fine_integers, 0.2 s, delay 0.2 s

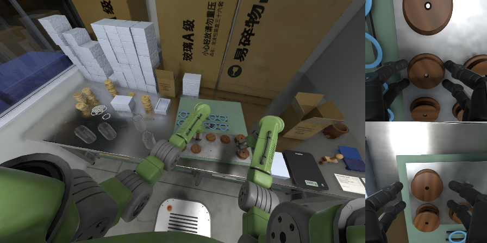R 464 -330 847, 0 0 -100, 0 100 0, 73, tips 19 -45 146, 18 44 147, -18 44 146, -18 -44 146. L 564 -34 792, 0 0 -100, -100 0 0, 58, tips 18 37 146, 18 -37 146, -18 -37 146, -18 37 146. Base. Camera 108 8 1523, 61 8 -79, 13 -99 0
46386,-32956,84706,20,-31389,-66,7317,1894,-4471,14617,1842,4447,14655,-1842,4429,14645,-1842,-4428,14615,56379,-3385,79244,22162,-22260,-33,5801,1823,3690,14618,1842,-3711,14604,-1842,-3670,14644,-1842,3688,14648,0,0,0

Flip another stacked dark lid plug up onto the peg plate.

46625,-32805,81355,-118,-31476,38,7305,1891,-4480,14617,1842,4422,14654,-1842,4407,14633,-1842,-4404,14615,56392,-3391,79249,22163,-22259,-37,5850,1812,3715,14621,1842,-3732,14606,-1842,-3758,14648,-1842,3743,14649,2,-2,0
